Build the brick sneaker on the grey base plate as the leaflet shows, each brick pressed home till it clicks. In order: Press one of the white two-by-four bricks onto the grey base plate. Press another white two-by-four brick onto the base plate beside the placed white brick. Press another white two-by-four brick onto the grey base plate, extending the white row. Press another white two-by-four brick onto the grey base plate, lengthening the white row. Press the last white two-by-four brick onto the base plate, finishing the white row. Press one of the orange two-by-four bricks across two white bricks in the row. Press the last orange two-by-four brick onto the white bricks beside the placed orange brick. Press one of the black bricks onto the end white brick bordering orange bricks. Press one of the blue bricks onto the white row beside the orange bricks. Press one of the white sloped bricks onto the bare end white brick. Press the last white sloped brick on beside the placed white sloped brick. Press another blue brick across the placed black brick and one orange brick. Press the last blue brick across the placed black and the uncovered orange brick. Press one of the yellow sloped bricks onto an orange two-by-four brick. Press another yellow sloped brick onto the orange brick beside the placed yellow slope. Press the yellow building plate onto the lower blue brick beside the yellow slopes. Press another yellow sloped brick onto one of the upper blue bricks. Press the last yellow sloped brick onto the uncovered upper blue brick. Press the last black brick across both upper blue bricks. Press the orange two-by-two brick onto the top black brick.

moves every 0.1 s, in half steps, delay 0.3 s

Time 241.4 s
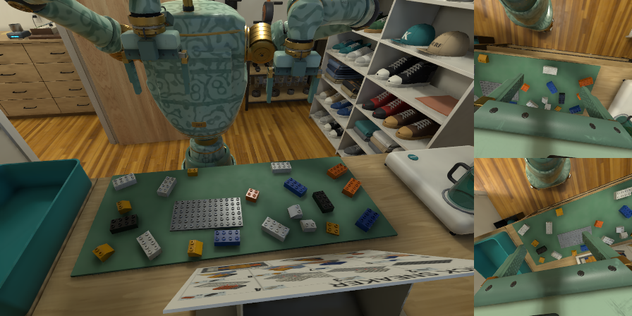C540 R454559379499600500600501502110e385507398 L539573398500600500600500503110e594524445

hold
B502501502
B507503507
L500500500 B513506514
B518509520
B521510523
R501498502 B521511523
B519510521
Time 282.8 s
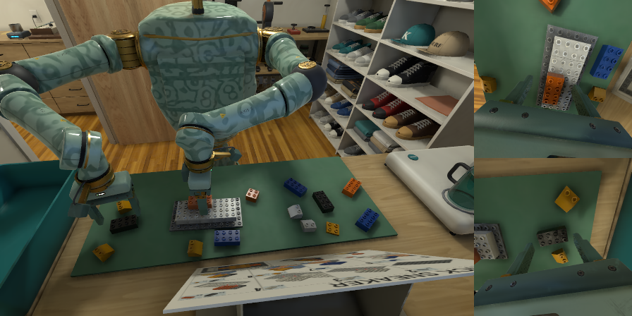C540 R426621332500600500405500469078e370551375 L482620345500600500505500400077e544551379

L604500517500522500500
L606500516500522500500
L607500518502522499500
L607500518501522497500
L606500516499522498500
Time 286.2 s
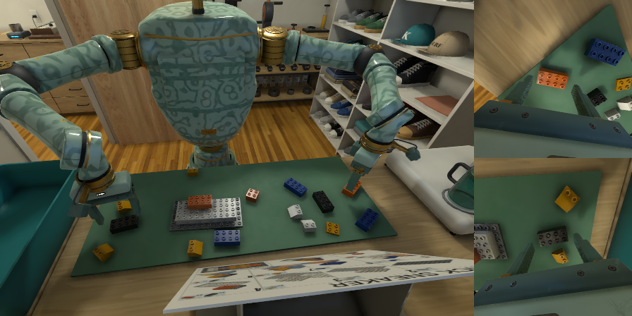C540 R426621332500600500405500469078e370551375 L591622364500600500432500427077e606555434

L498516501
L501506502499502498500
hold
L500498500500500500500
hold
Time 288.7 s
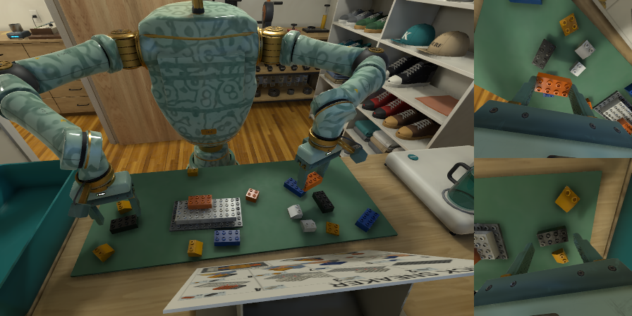C540 R426621332500600500405500469078e370551375 L549612353500600500414500449062e594552410

L393498476498520501500e425496442
L394498478498518501500
L393498476498518501500
L393498476499520503500
L393500476501520502500
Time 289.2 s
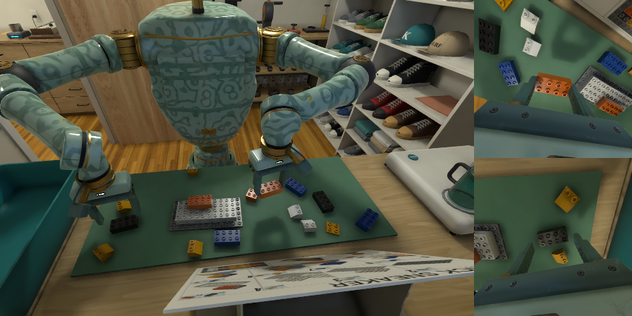C540 R426621332500600500405500469078e370551375 L521612346501600500406501465062e576552392

L393500476498520501500
L397504476498518501500
L407510479498516501500
L435514486498512501500
L465516492498508501500
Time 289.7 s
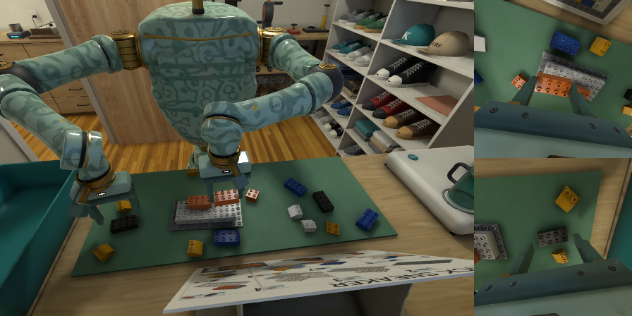C540 R426621332500600500405500469078e370551375 L492612339500600501402501483062e550553380

L488510496
hold
hold
hold
hold
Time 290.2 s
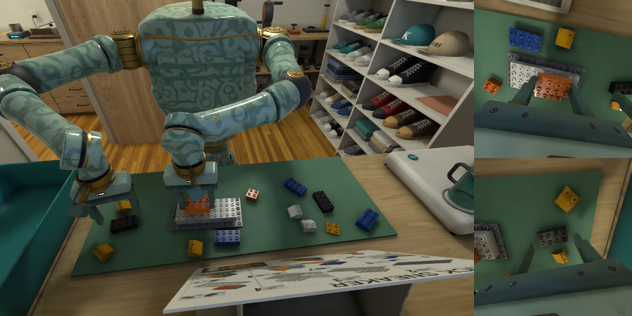C540 R426621332500600500405500469078e370551375 L477615335501600500400501492062e534557378

hold
hold
L503500501
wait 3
R500508500 L501506502
R500518500 L501516504499500503500
R501526502 L501522504
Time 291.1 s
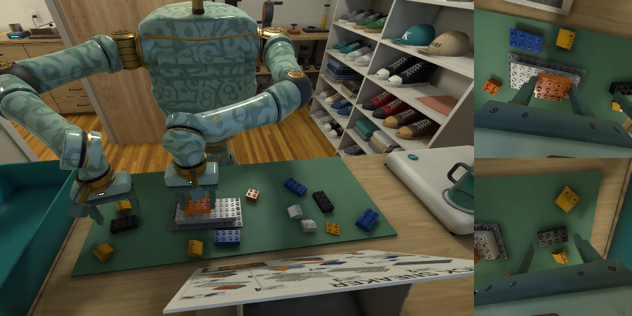C540 R426621332500600500405500469078e370551375 L477615335500600500400500492062e535557378

R501528502 L500520504
R500524500 L497516503
R500516500 L496514501
L501508502
R501502502 L504502505
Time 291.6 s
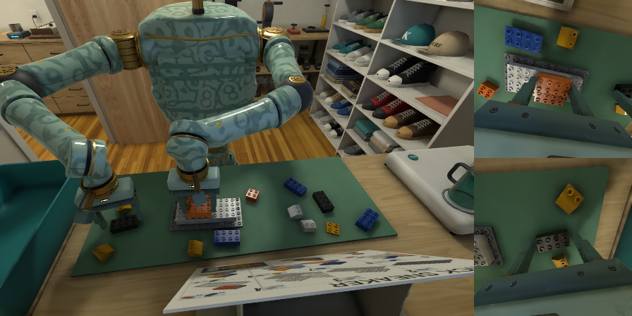C540 R426627332500600500405500469078e370554375 L477620336499600500400499492062e536559379

L501502504
L498502501
L498514501
R500498500 L500528500
L500528500
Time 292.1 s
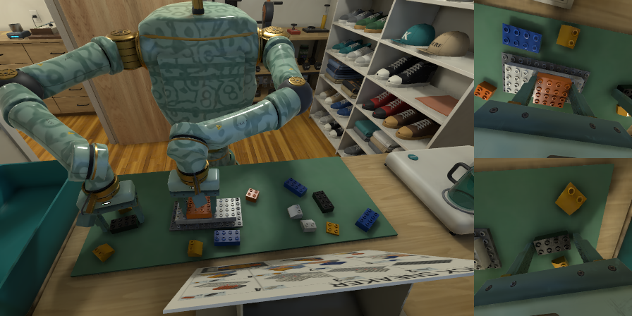C540 R426628332500600500405500469078e371555375 L477621336499600500400499492062e536561379

hold
L500512500
L501502502
L501500502
hold
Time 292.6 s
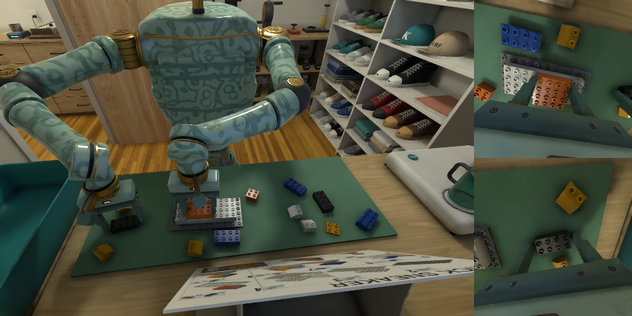C540 R426628333500600500405500469078e371555375 L477622336500600500400500492062e535561379

hold
hold
R500500500500500500460 L500500500500500500515
R501500502500500500460
R501500502500500500460
R501498502500500500490
